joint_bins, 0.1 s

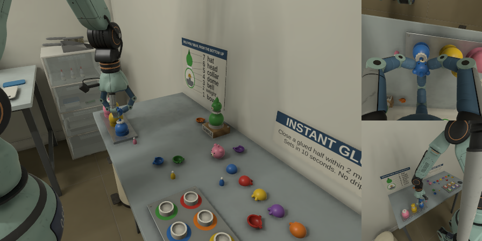R joints -39 16 126 -11 32 -18, 273 241 884, 0 0 -100, 39 92 0, 22, tips 0 -20 131, 16 9 131, -17 9 131. Torso joints 239. Base. Camera 145 -501 1239, 38 79 -47, 89 -45 -4

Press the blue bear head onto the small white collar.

128 128 128 128 127 128 13 128 128 128 128 128 128 128 128 128 128 128 128 128
